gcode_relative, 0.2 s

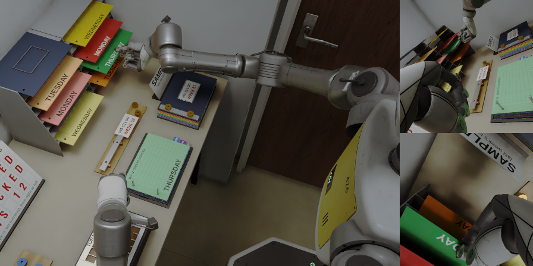R 841 -387 170, 99 -1 -17, -17 0 -99, 0, tips 18 45 133, 18 56 136, 7 47 72, -11 44 64. L 618 89 161, 13 -23 -96, -49 83 -27, 0, tips 25 -67 94, 24 -58 109, 6 -43 69, -11 -41 63. Base. Camera 346 483 1128, 12 -56 -82, -95 -31 8

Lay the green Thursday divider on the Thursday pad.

T1 G91 G1 X-44.4 Y0.3 Z3.9 A0.2 B-0.7 C0.0 S0.0
T1 M100 (middle) 0.0 0.0 -1.8
T1 M100 (ring) 0.0 0.2 -1.4
T2 G91 G1 X-0.3 Y-0.1 Z0.2
